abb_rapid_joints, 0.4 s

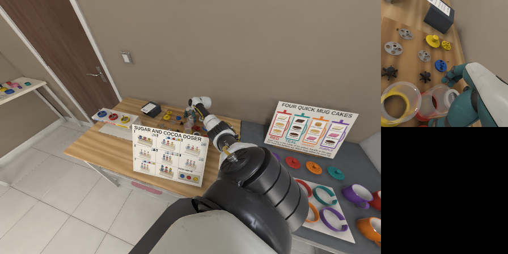R joints 31 41 47 50 -53 -27, 508 -597 92, 0 0 -100, 100 -8 0, 70, tips 15 4 125, 24 89 125, 6 90 125, -10 40 66, -21 39 60. Torso joints 455. Base. Head -49 47. Camera 44 -67 757, 45 -51 -73, -75 -66 0
MoveAbsJ [31.3,40.9,47.3,50.4,-52.6,-27.5], vmax, fine, tool0;
g_MoveTo 70.2;
Set_thumb [14.9,4.4,124.7];
Set_index [23.8,89.4,125.4];
Set_middle [5.9,89.8,125.4];
Set_ring [-10.0,40.0,66.4];
Set_little [-21.4,39.0,59.8];
Set_torso [454.9];
Set_base [0.0,0.0,0.0];
Set_head [-48.9,46.8];

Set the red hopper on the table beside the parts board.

MoveAbsJ [33.2,39.8,42.8,50.6,-50.7,-30.6], vmax, fine, tool0;
g_MoveTo 47.9;
Set_thumb [15.0,14.2,124.7];
Set_index [23.8,79.7,125.4];
Set_middle [5.9,80.2,125.4];
Set_ring [-9.6,40.1,66.2];
Set_little [-21.1,39.0,59.8];
